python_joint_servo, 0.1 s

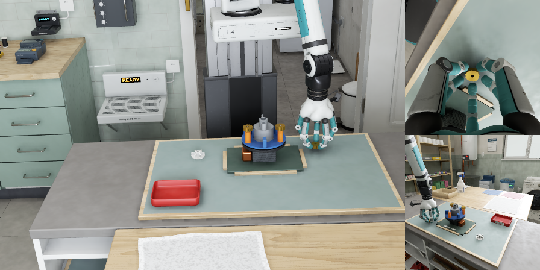R joints -21 49 107 1 24 36, 521 177 35, 0 0 -100, 96 -28 0, 36, tips 0 -26 147, 24 -8 147, 15 21 147, -16 21 147, -25 -8 147. Torso joints 834. Base. Camera 2062 -191 849, -90 1 -44, 4 100 -6
arm.servo_j([-0.363, 0.862, 1.865, 0.011, 0.412, 0.633])
arm.gripper.move(0.036)
arm.move_thumb(0.000, -0.026, 0.147)
arm.move_index(0.024, -0.008, 0.147)
arm.move_middle(0.015, 0.021, 0.147)
arm.move_ring(-0.016, 0.021, 0.147)
arm.move_little(-0.025, -0.008, 0.147)
torso.move(0.834)
base.move(0.000, 0.000, 0.000)

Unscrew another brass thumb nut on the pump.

arm.servo_j([-0.363, 0.802, 1.891, 0.009, 0.446, 0.765])
arm.move_thumb(0.000, -0.027, 0.147)
arm.move_middle(0.015, 0.022, 0.146)
arm.move_ring(-0.015, 0.021, 0.147)
arm.move_little(-0.025, -0.008, 0.146)
